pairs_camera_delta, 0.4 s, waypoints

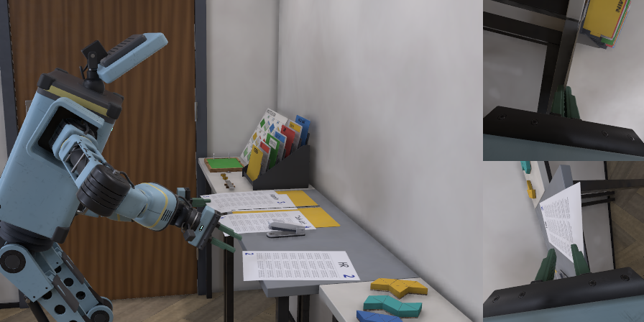R -20 233 1644, 88 47 12, -48 87 11, 30. L -134 163 2275, 97 0 24, 5 -98 -20, 2. Base. Camera 641, 1 -98 -21

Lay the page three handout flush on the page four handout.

R: position x=+1 y=+0 z=-3 rotation rx=-0.1 ry=+0.0 rz=+0.1 | L: position x=+0 y=+0 z=+0 rotation rx=+0.0 ry=-0.5 rz=-0.1 grip=+2 | base forward=+0 left=+0 turn_left=+0.0
